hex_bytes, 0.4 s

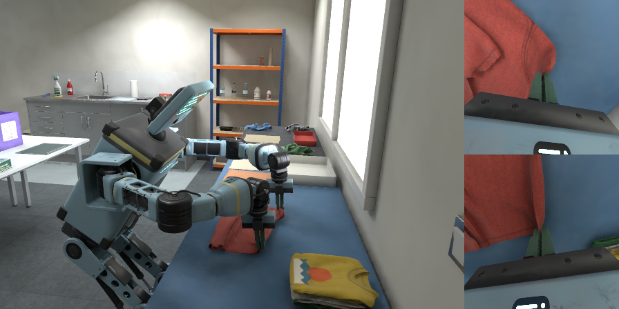R 108 625 1070, 10 99 -2, 98 -10 -17, 4. L 212 608 1350, 7 100 -1, 98 -7 -16, 4. Base. Camera 662, 0 27 96, 100 -2 0

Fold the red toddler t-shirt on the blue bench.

7FB78E73E6C88017FEF437FC6D46A370C7FD7FEF38800800800
